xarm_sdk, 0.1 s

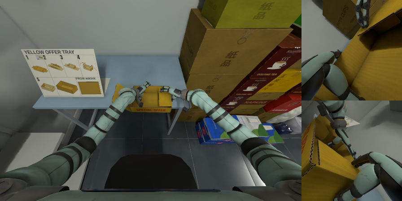R 523 -100 853, 30 39 -87, 50 71 49, 81, tips 12 -6 104, 17 86 105, 3 89 105. L 568 41 820, 29 -16 -94, -82 47 -34, 81, tips 13 31 89, 17 -110 90, 3 -111 91. Base. Head 0 49. Camera 126 -1 1371, 57 0 -82, 0 -100 0
right.set_servo_cartesian([523.4, -100.4, 852.8, 150.6, 0.9, 144.2])
right.set_gripper_position(850)
right.move_thumb(12.3, -6.4, 103.9)
right.move_index(17.4, 85.7, 104.9)
right.move_middle(3.2, 88.8, 105.3)
left.set_servo_cartesian([568.3, 41.1, 820.0, -160.4, 0.3, -119.7])
left.set_gripper_position(850)
left.move_thumb(12.8, 31.3, 88.7)
left.move_index(17.5, -109.7, 89.8)
left.move_middle(3.4, -110.8, 91.1)
base.move(0.0, 0.0, 0.0)
head.move(0.1, 48.7)

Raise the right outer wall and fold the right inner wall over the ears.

right.set_servo_cartesian([523.8, -99.8, 852.0, 149.3, 1.3, 145.2])
right.set_gripper_position(677)
right.move_thumb(13.4, 1.8, 105.5)
right.move_index(17.4, 81.2, 105.9)
right.move_middle(3.2, 86.8, 105.3)
left.set_servo_cartesian([568.8, 41.3, 812.7, -158.9, 0.1, -119.4])
left.move_thumb(14.7, 29.3, 91.0)
left.move_index(17.3, -109.0, 90.3)
left.move_middle(3.4, -110.7, 91.2)
